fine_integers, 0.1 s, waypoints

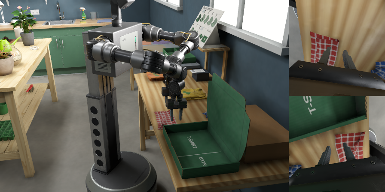R 495 -116 880, 0 -1 -100, -84 -54 0, 40. L 396 41 879, 0 0 -100, 84 54 0, 39. Base. Camera 987 -1444 1658, -43 81 -41, 89 46 -2
49496,-11583,88022,27520,-15057,78,3967,39573,4091,87920,14994,27575,-9,3945,0,0,0

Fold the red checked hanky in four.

49858,-11884,86236,27474,-15089,72,3967,39613,4288,86169,15080,27542,-27,3945,-51,0,1
